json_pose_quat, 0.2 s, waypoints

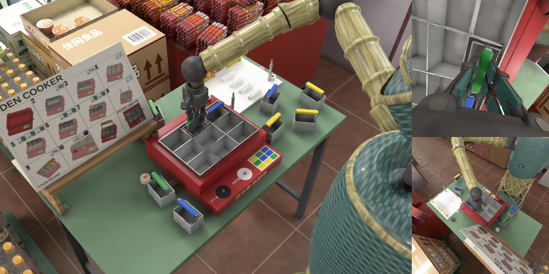R 759 -148 140, 0 0 -100, 99 -14 0, 16. Base. Camera 79 664 1233, 41 -52 -75, -79 -61 0
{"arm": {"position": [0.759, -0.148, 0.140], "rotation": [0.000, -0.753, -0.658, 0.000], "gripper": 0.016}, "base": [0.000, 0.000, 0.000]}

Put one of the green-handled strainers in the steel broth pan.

{"arm": {"position": [0.758, -0.148, 0.134], "rotation": [-0.001, -0.753, -0.658, -0.001], "gripper": 0.000}}
